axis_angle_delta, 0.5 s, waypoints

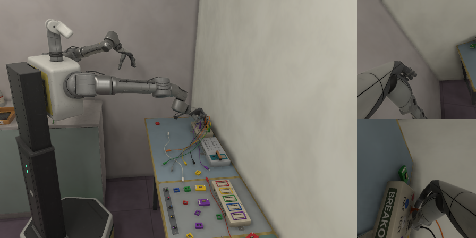R 864 -350 47, 29 -73 -61, 95 32 8, 2, tips 17 37 122, 19 61 123, 7 49 68, -11 47 60. L 637 224 334, 0 0 -100, -100 0 0, 104, tips 9 10 133, 25 -112 135, 7 -113 135, -11 -113 131. Base. Camera -528 -1481 901, 64 64 -42, 72 -69 5

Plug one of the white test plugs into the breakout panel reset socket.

right position: -3.4 4.8 8.2; rotation: 0.86 -0.16 -0.49 14.0; gripper: 0.5; thumb: 0.0 -0.1 0.1; index: -0.1 0.4 0.1; middle: 0.0 -0.2 0.9; ring: 0.0 -0.2 0.7
left position: 0.0 0.1 0.0
base: 0.0 0.0 0.0
